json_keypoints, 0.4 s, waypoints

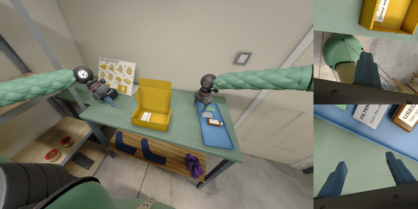R 748 -100 935, -1 0 -100, -69 -72 1, 68. L 507 413 1035, 3 -54 -84, 6 -84 54, 0. Base. Head 17 41. Camera 141 29 1450, 71 22 -67, 29 -96 0
{"right": {"points": [749.4, -100.4, 1055.0, 778.7, -68.7, 934.7, 717.7, -132.1, 935.3]}, "left": {"points": [503.3, 477.1, 1136.0, 508.0, 404.3, 1040.2, 506.9, 421.2, 1029.5]}, "base": [0.0, 0.0, 0.000], "head": [0.299, 0.721]}

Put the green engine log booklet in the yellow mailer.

{"right": {"points": [848.4, -170.0, 1041.2, 890.9, -158.0, 921.2, 806.3, -182.3, 921.1]}, "left": {"points": [503.3, 476.7, 1136.0, 508.0, 403.8, 1040.2, 506.9, 420.9, 1029.3]}, "base": [0.0, -0.1, 0.000]}
